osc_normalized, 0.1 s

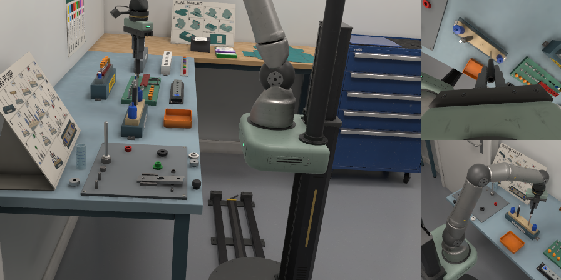R 505 -146 233, 0 0 -100, 65 -76 0, 15. Base. Camera 348 1527 598, -7 -93 -37, -100 4 7

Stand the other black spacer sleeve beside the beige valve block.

[0.000, 0.000, -0.014, 0.000, 0.000, 0.000, 1.00, 0.000, 0.000, 0.000]
